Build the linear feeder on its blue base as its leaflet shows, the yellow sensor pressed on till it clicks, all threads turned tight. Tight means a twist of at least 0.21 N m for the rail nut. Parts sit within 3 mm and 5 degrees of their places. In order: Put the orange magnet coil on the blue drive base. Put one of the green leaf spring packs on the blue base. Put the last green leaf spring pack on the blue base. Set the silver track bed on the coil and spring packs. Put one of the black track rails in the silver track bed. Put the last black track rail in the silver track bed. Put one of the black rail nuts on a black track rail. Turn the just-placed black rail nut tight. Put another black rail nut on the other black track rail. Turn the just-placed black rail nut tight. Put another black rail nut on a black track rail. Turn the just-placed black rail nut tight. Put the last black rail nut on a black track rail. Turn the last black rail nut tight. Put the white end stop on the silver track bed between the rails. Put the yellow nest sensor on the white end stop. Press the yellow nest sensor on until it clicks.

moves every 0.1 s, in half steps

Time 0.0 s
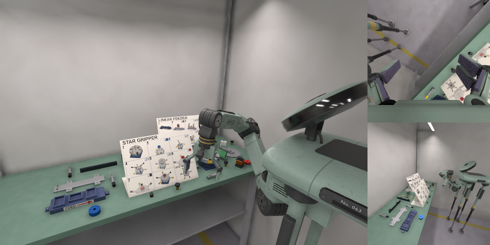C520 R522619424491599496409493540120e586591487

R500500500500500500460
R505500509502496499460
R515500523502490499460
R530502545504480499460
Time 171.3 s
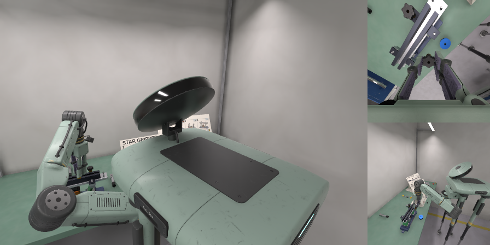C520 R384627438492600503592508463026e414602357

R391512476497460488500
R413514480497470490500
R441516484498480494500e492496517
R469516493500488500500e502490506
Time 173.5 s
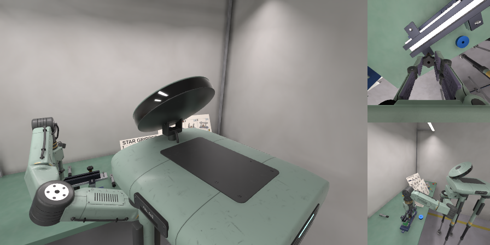C520 R363635434500600500599500487026e410603363

R501512502
R500512500
R500512500
R500510500
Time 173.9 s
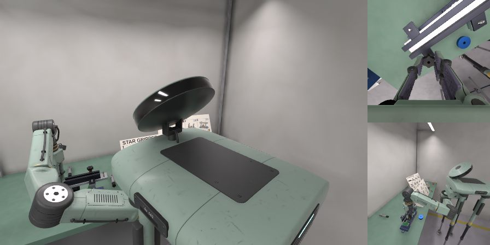C520 R363638434500600500599500487026e409605362

R500510500
R500506500
R500504500
hold
hold
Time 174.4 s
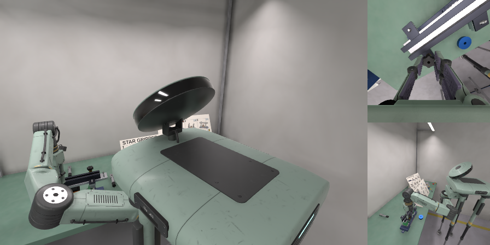C520 R363639434500600500599500487026e409605362

R500504500500548500500e494510502
R500506500500596500500
R500506500500620500500e496510499
R500506500499620498500e498504501
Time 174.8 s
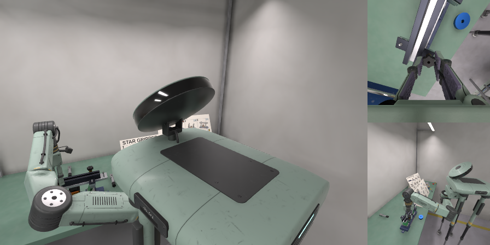C520 R363639434500600500570500429026e408608362

R500506500499620498500e502498499
R500504500499620498500e501502498
R500504500499620498500e499504498
R500504500499622498500e500502500
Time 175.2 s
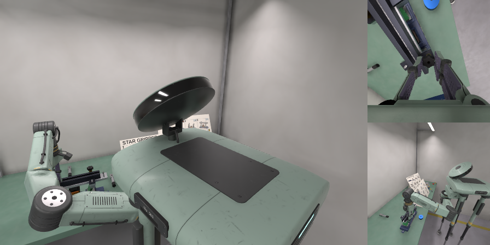C520 R363639434500600500502500400026e408608362

R500504500499622498500e498506501
R500504500499624498500e500498500
R500504500499620498500e498504501
R500504500499620498500e502498499
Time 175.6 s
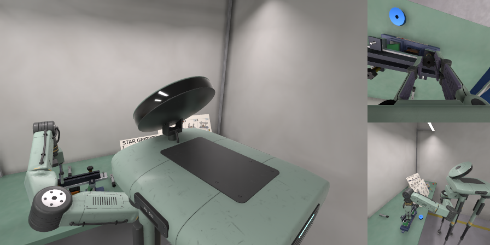C520 R363639434500600500418500443026e408608362

R500504500499620498500e498504501
R500504500500620500500e500498500
R499504498499620498500e500502500
R500504500499622498500e498504501
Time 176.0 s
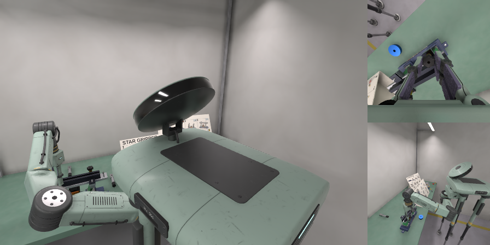C520 R363639434500600500404500526026e408608362

R500504500500620500500e500500500
R500504500499620498500e498504501
R500504500499620498500e500498500
R499504498500620500500e498504499
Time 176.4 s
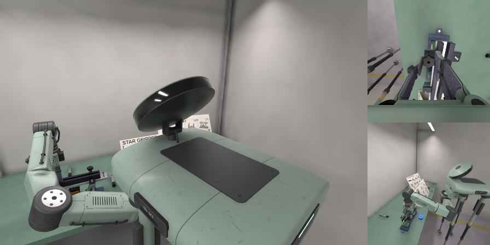C520 R363639434500600500458500591026e408608362

R499504498500620500500e502498499
R500504500499620498500e499502502
R500504500499618498500e492514502
R500504500499614498500e498502501
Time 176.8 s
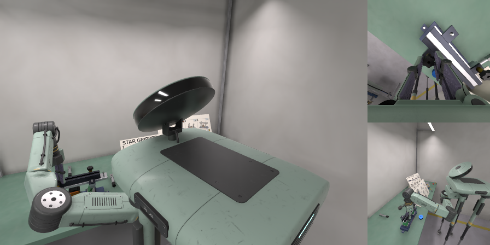C520 R363639434500600500542500591026e408609362

R500504500500572500500e504488501
R499504498500528500500
hold
hold
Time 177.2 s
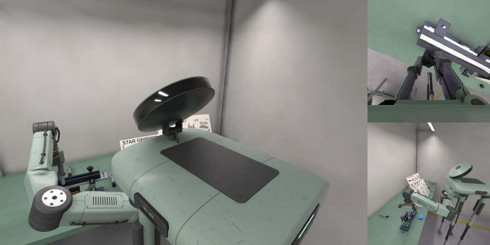C520 R363639434500600500561500579026e408608362

R500504500500500500511
hold
hold
hold
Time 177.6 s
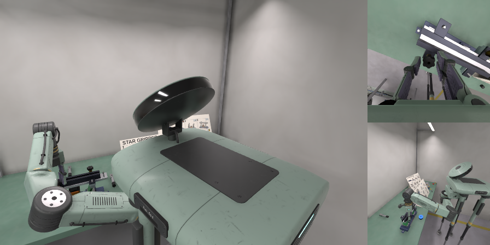C520 R363639434500600500561500579037e408608362

R500498500500492500500
R500500500500450500500e505484503
R500500500498406501500e513472500
R500500500498386501500
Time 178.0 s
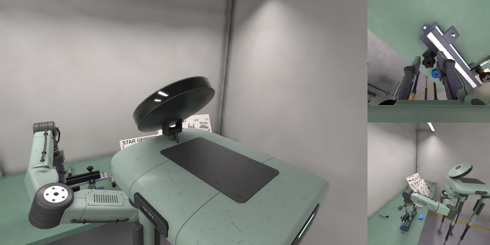C520 R363639434500600499520501598037e410605362

R500498500500384500500e506488500
R498500499500380500500
R500500500500382500500e499502498
R502500499501382502500
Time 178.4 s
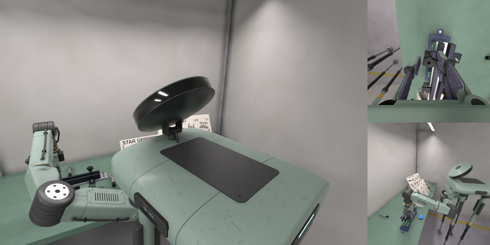C520 R363639434501600500437501578037e411603362

R500500500501384502500e499504498
R500498500500382500500
R501500502500382500500e495506504
R500500500500380500500
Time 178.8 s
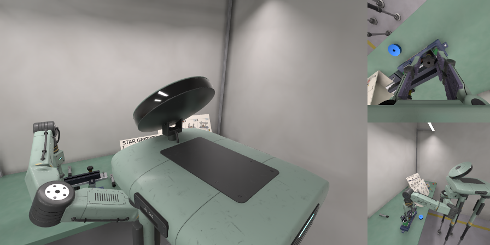C520 R363639434500600500400500503037e411603362

R500500500500382500500e498502501
R500500500500380500500
R500500500500380500500e498504501
R500500500500382500500
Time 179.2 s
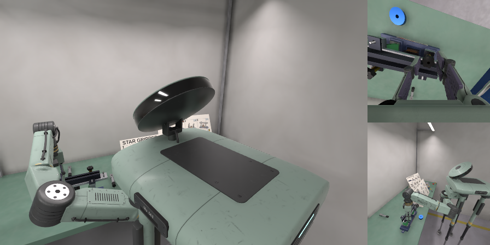C520 R363639434500600500433500425037e411603362

R500500500500382500500e498504501
R500500500500380500500
R500500500500382500500e496506501
R500498500498382501500
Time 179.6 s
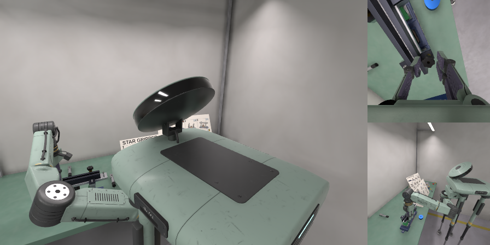C520 R363639434500600500504500400037e411603362

R500500500500382500500e498500501
R500500500500380500500e500500500
R500502500500382500500e499504498
R500500500500382500500e500502500
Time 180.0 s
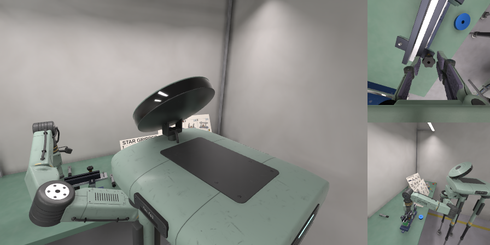C520 R363639434501600500585499448037e411603362

R500500500500390500463e498502501
R500500500500430500500
R500500500500472500500
hold
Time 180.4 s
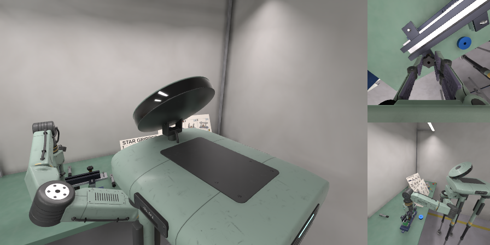C520 R363639434501600500599499488026e411603362

hold
hold
hold
hold
R500500500500550500500
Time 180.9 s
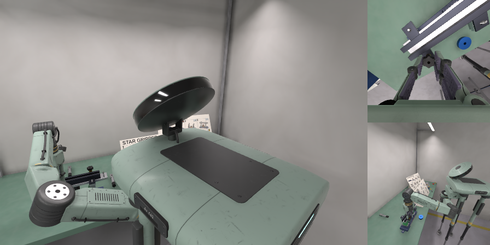C520 R363639434501600500599499484026e411603362

R500500500500598500500
R500500500500616500500e482534503
R500500500500618500500e496506501
R500500500500620500500e500500500
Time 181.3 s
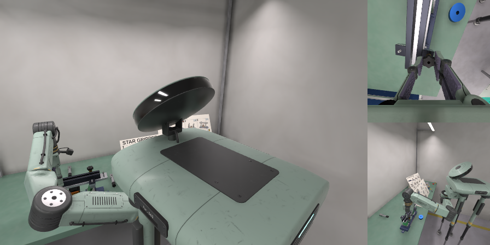C520 R363639434500600499553499415026e408608362

R500500500500620500500e502498499
R500500500500618500500e500500500
R500500500500618500500e498502501
R500500500499620498500e501496502
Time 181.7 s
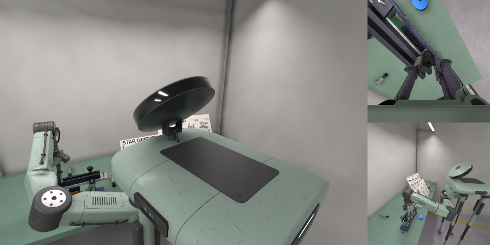C520 R363639434500600499469499405026e408608362

R500498500501618498500e498504501
R499498498501620498500e502498499
R500498500500618500500e498502501
R500498500502616499500e502498499
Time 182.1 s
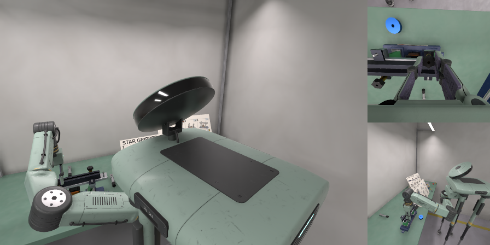C520 R363639434500600499408500462026e408608362

R500498500501620498500e500500500
R500498500500622500500e500500500
R499498498500618500500e500500500
R499498498499618498500e502496499
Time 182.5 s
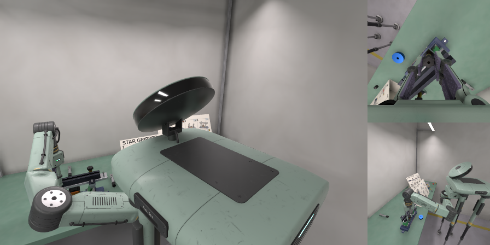C520 R363639434500600500412500548026e408608362

R500498500499618498500e502494501
R500498500499618498500e499502502
R500498500499616498500e501496502
R499498498499618498500e498502501
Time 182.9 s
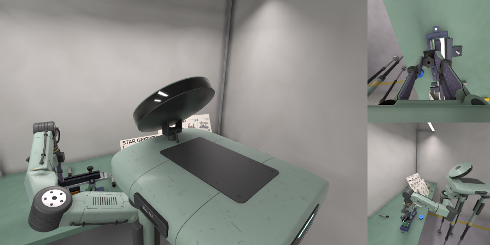C520 R363639434500600500479500598026e408608362

R499498498499620498500e501496502
R500498500499620498500e499500502
R500498500499608498500
R500498500500570500500
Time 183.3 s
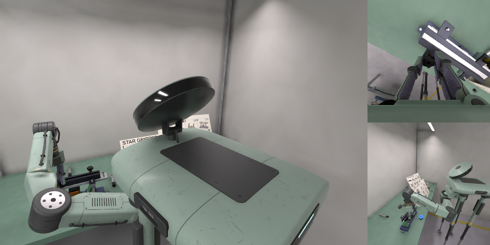C520 R363639434500600500551500586026e408609362

hold
R500498500500504500500
hold
R500498500500500500511
hold
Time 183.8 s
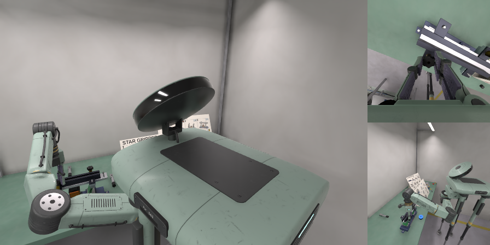C520 R363639434500600500561500579026e407611362

hold
hold
R500500500500492500500e504490501
R500500500500452500500e508480500
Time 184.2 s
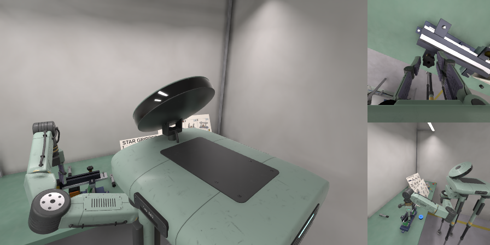C520 R363639434500600500560500580037e407610362

R499500498498408501500e514472498
R500500500500386500500e516468497
R500500500500380500500
R500498500500380500500e508486498
